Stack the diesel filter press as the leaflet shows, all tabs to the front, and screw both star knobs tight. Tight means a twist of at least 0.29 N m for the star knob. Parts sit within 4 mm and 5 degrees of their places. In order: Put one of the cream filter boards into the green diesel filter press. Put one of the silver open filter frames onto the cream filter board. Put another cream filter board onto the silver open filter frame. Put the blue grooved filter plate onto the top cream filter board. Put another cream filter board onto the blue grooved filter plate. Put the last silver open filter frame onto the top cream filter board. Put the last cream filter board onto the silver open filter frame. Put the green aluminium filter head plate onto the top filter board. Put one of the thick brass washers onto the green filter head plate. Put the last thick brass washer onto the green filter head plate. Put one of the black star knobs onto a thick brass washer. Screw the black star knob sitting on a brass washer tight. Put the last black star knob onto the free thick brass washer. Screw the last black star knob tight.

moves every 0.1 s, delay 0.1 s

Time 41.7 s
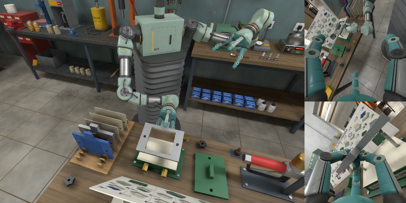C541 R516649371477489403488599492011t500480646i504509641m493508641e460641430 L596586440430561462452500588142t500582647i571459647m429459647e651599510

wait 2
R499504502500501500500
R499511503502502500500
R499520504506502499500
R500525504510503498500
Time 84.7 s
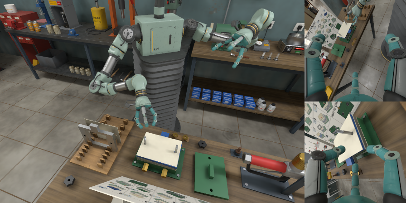C541 R491655383519564425504575565056t500465646i532520646m469518646e418642447 L596586440430561462452500588142t500582647i571459647m429459647e651599510

R439466485526507500500
R441466486526507501500
R442466487526508502500
R444467488525509503500
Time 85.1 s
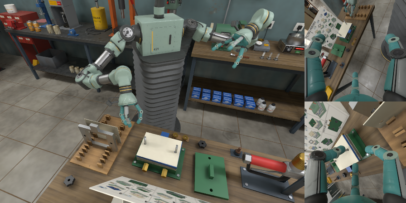C541 R472646378515582444510555583055t500465646i530518646m469518646e406624441 L596586440430561462452500588142t500582647i571459647m429459647e651599510

R445469488525510504500
R447473489525510504500
R447476489525510504500
R448479489524510504500
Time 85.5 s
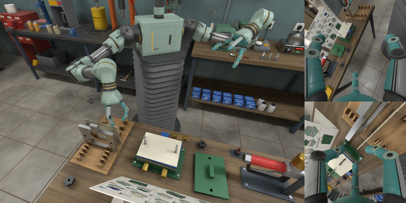C541 R455637375507594467518532593054t500465646i530518646m469518646e400608437 L596586440430561462452500588142t500582647i571459647m429459647e651599510

R447483489524510504500
R449489489523510503500
R459500492518508503500
R472509495512506502500
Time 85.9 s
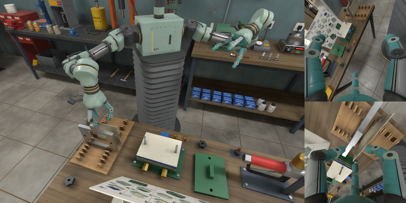C541 R439633372501600492527507596054t500465646i530518646m469518646e400597433 L595586440431561462452500588142t500582647i571459647m429459647e651599510

R485511498
R493506500503501501500
hold
hold
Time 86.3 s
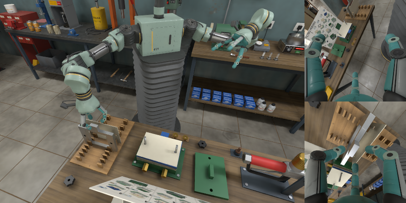C541 R433636371500600500531500595054t500465646i530518646m469518646e402596432 L595586440431561462452500588142t500582647i571459647m429459647e651599510

R500499501
hold
R500501501t500504500i497498500m503498500
R500513501t500511500i490494500m510494500
R500526501t500511500i490494500
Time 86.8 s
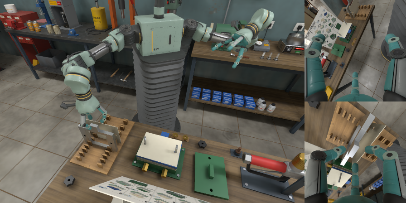C541 R433636371500600500530500595051t500467646i529517646m471517646e402596432 L595586440431561462452500588142t500582647i571459647m429459647e651599510

R500536501t500512500i490494500m510494500e505526503
R500537501t500512500i490494500m510494500
R500527501t500511500i490494500m510494500
R500515501t500501499i498498499m502499499
